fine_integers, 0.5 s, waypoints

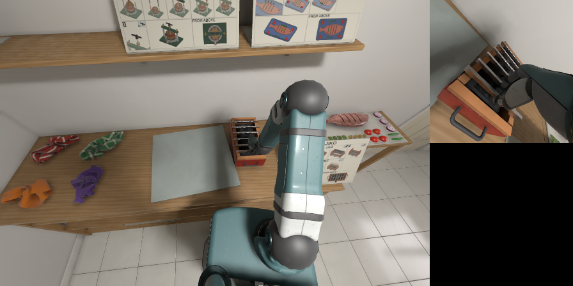R 544 24 149, 2 -11 -99, 99 17 0, 4, tips 15 37 124, 21 56 125, 5 57 125. Base. Head 7 55. Camera 13 181 953, 57 7 -82, 12 -99 0
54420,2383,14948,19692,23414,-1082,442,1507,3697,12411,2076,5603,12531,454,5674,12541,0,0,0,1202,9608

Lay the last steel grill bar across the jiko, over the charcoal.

54442,2395,13862,19588,23498,-1081,0,1604,4855,12020,2025,4800,12233,468,5283,12380,-2,2,-2,1200,9608
